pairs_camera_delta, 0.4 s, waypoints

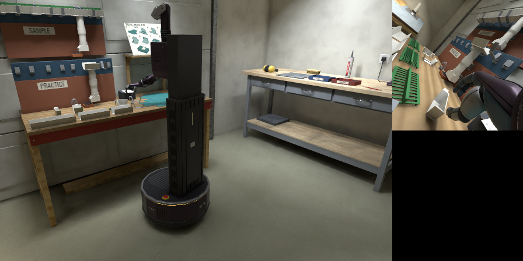R -544 -303 2070, -49 82 30, -87 -45 -19, 31, tips 13 18 104, 20 61 105, 5 61 106, -9 34 56, -18 33 50. Base. Camera 1301, 1 -93 -36

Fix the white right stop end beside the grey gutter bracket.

position x=+0 y=+0 z=-4 rotation rx=+0.3 ry=+0.0 rz=+0.0 grip=+1 thumb thumb_x=+0 thumb_y=+0 thumb_z=+0 index index_x=+0 index_y=+0 index_z=+0 middle middle_x=+0 middle_y=+0 middle_z=+0 ring ring_x=+0 ring_y=+0 ring_z=+0 little little_x=+0 little_y=+0 little_z=+0 | base forward=-1 left=+1 turn_left=+0.0
